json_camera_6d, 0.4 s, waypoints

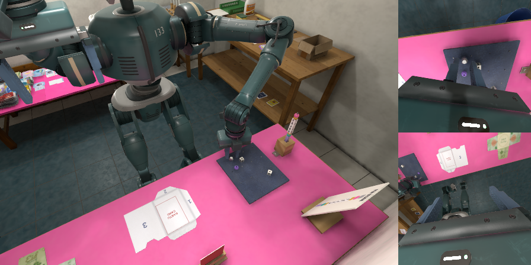R -239 -84 384, 3 69 73, -88 36 -31, 110. L 124 83 822, 3 68 73, 99 -14 9, 26. Base. Camera 702, -3 -69 -73
{"right": {"position": [-0.239, -0.084, 0.384], "rotation": [0.473, 0.633, -0.612, -0.880, 0.360, -0.308], "gripper": 0.110}, "left": {"position": [0.124, 0.083, 0.822], "rotation": [-0.160, -0.718, 0.678, 0.987, -0.139, 0.085], "gripper": 0.026}, "base": [0.000, 0.000, 0.000]}

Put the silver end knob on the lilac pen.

{"right": {"position": [-0.239, -0.084, 0.384], "rotation": [0.473, 0.633, -0.612, -0.880, 0.360, -0.308], "gripper": 0.110}, "left": {"position": [0.124, 0.098, 0.837], "rotation": [-0.167, -0.712, 0.682, 0.985, -0.148, 0.087], "gripper": 0.026}, "base": [0.000, 0.000, 0.000]}
